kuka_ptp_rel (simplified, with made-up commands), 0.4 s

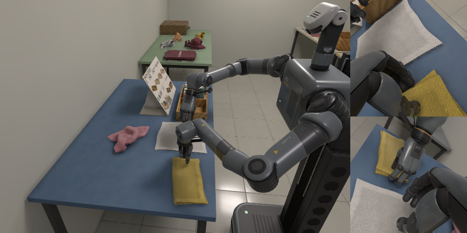R joints 41 64 -45 114 87 -58 -22, 539 -133 126, -1 0 -100, 33 94 0, 29, tips 17 24 123, 26 70 124, 6 70 125, -13 40 66. L joints 47 40 -58 97 72 -64 -27, 537 37 22, -2 17 -99, -12 98 17, 29, tips 17 -24 123, 26 -69 125, 6 -70 125, -13 -40 66. Torso joints 660. Base. Camera 500 901 789, 9 -85 -52, -99 -11 -1

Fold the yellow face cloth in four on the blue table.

R: GRIP(29.4)
L: PTP_REL {A1 -0.34, A2 0.10, A3 -0.08, A4 -0.09, A5 -0.09, A6 0.28, A7 -0.30}
L: GRIP(25.5)
L: SET_thumb({thumb_x -0.1, thumb_y -2.3, thumb_z 0.9})
L: SET_index({index_x 0.0, index_y 4.6, index_z -0.3})
L: SET_middle({middle_x 0.0, middle_y 3.3, middle_z -0.2})
